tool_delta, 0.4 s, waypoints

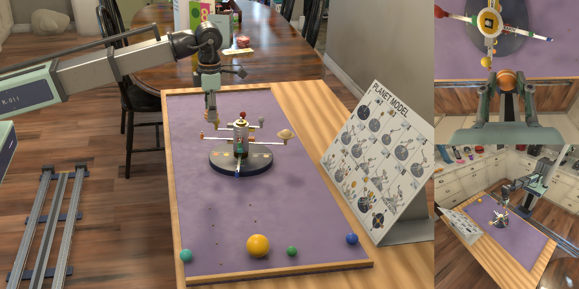R -30 630 1384, 0 100 0, 14 0 -99, 39. Camera 819, -1 47 88, 100 2 0

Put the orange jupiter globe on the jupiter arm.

R477444545501500500490
